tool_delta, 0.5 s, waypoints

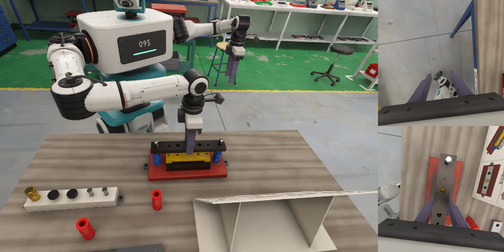R 39 527 498, 0 100 0, 11 0 -99, 45. L 247 466 945, 0 100 0, 10 0 -99, 60. Base. Camera 643, 5 66 75, 100 -7 0

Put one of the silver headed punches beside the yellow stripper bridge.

R498500488500499500513 L500499500 B499500500
